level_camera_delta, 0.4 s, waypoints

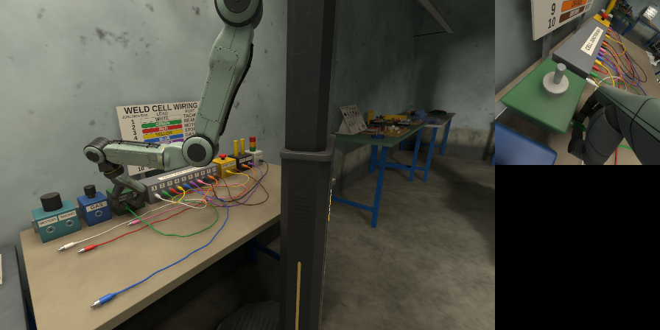R -480 427 824, -28 95 -13, 72 30 63, 1, tips 22 41 128, 24 69 130, 8 54 75, -14 52 67. Base. Camera 458, -1 30 95, 100 3 0

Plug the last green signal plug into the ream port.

R497500502500500500499t503515493i503483490m500500500r500500500 B500500500
